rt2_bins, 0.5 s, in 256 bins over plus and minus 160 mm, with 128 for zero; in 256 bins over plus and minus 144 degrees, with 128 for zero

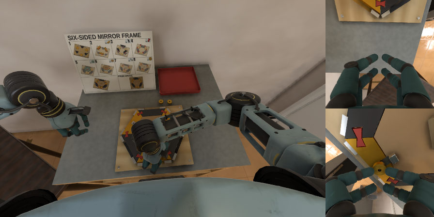R 225 3 40, -8 -13 -99, 84 -54 0, 18, tips 19 -17 108, 19 17 108, -19 14 107, -19 -14 107. L 340 290 140, 0 0 -100, -100 -1 0, 7, tips 19 12 131, 19 -11 131, -19 -12 131, -19 11 131. Base. Head -5 58. Camera 121 -4 587, 53 -5 -85, -9 -100 0

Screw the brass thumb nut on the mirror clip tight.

0 131 126 132 128 128 137 199 128 124 128 128 132 129 128 130 128 128 125 128 128 128 128 128 128 128 238 128 128 128 128 128 128 128 128 128 128 128 128 128 128 128 128 128
